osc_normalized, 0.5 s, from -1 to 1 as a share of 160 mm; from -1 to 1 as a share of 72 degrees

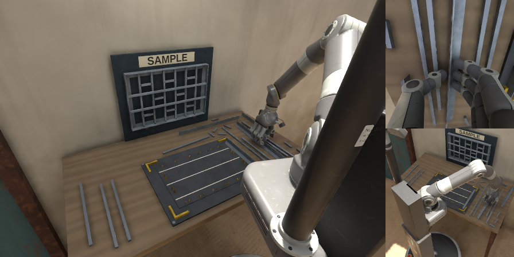R 600 -174 29, -2 7 -100, -26 96 7, 13, tips 0 -19 175, 30 17 178, 0 17 178, -30 18 178. Base. Camera -252 412 680, 83 -18 -53, -20 -98 3

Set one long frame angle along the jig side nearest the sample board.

[0.000, 0.000, 0.000, 0.000, 0.000, 0.000, 1.00, 0.000, 0.030, 0.000, 0.000, -0.046, 0.001, 0.000, -0.045, 0.001, 0.000, -0.045, 0.001, 0.000, 0.000, 0.000]
